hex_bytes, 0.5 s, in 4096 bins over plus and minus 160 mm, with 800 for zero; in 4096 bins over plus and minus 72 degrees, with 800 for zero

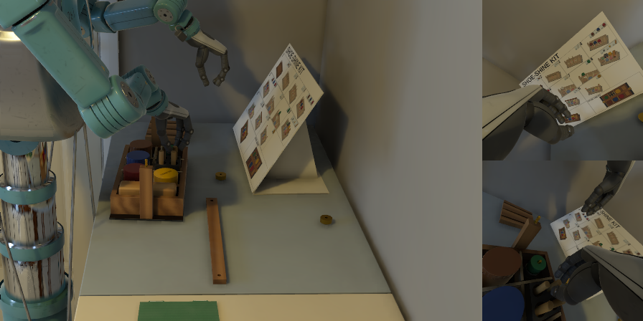R -128 703 1614, 6 100 5, 71 -8 70, 15, tips 15 32 124, 24 62 126, 6 62 125. L -46 586 1776, 1 100 1, -93 2 -37, 13, tips 15 -33 124, 24 -61 125, 6 -61 125. Base. Camera 800, 2 41 91, 100 -5 0

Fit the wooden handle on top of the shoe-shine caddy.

4B86BF6E681C7FF916A438007BD8008008408008008428025DD76180C96A7FE7FEDDE800800800800800800800800800800800800
